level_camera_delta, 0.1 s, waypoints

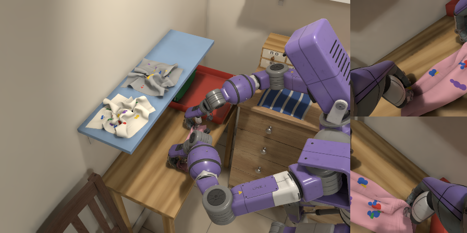R 39 1151 990, 6 100 -3, -93 6 37, 1, tips 16 44 120, 20 59 124, 4 60 123, -12 59 122. L -24 1152 800, 6 100 -3, 92 -7 -38, 2, tips 17 -44 120, 20 -60 123, 5 -63 123, -12 -63 122. Base. Camera 1168, -3 73 68, 100 4 0

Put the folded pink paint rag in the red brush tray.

R501500499500500500499t500503499i500495499m500499499r500498500 L501500499500500500498t500500501i500503499m500501501r500502500 B501500500
